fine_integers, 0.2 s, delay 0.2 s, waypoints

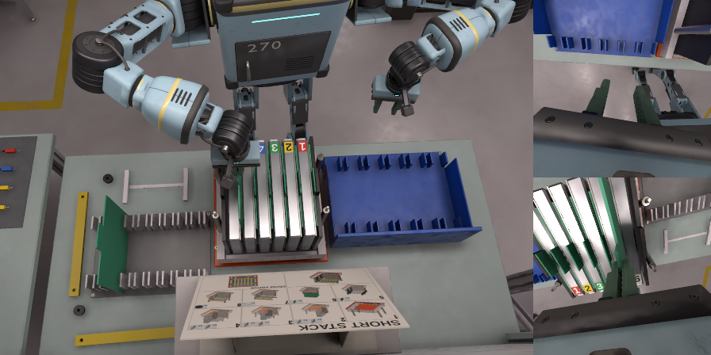R 429 -173 1125, 0 0 -100, -11 -99 0, 3. L 300 252 1100, 0 0 -100, -27 -96 -1, 39. Base. Camera 845 -177 2119, -36 7 -93, 16 99 1
42870,-17319,112453,-31359,1756,-35,344,29957,25225,110012,-31071,4290,-33,3865,0,0,0

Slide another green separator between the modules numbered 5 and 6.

42832,-17372,105360,-31325,1605,7,44,29904,25226,109979,-31073,4291,-26,3865,-3,19,-1
